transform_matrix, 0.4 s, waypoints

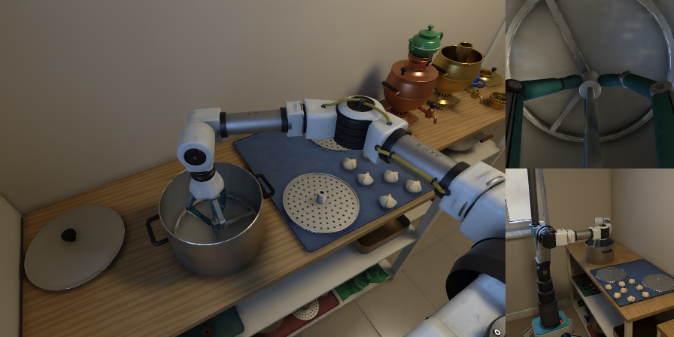R 565 126 65, -1 -1 -100, -48 -88 2, 22, tips 0 -17 199, 15 9 199, -16 10 200. Base. Camera 72 262 799, 61 -33 -72, -51 -86 -4
matrix: 0.880 -0.475 -0.009 0.565 -0.475 -0.880 -0.014 0.126 -0.001 0.017 -1.000 0.065; gripper: 0.022; thumb: 0.000 -0.017 0.199; index: 0.015 0.009 0.199; middle: -0.016 0.010 0.200
base: 0.000 0.000 0.000

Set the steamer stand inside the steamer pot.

matrix: 0.880 -0.475 -0.010 0.564 -0.475 -0.880 -0.013 0.126 -0.002 0.016 -1.000 0.040; gripper: 0.009; thumb: 0.000 -0.016 0.198; index: 0.013 0.008 0.198; middle: -0.013 0.008 0.199
base: 0.000 0.001 0.000
